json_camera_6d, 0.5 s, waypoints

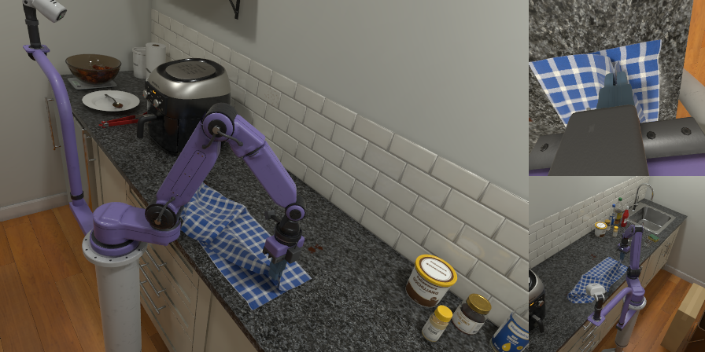R 30 259 981, -20 84 49, -75 19 -63, 3. Camera 809, 16 -83 -53
{"arm": {"position": [0.030, 0.259, 0.981], "rotation": [0.624, 0.501, -0.600, -0.755, 0.187, -0.629], "gripper": 0.003}}

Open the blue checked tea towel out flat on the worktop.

{"arm": {"position": [0.132, 0.192, 1.040], "rotation": [0.616, 0.502, -0.607, -0.761, 0.182, -0.622], "gripper": 0.005}}
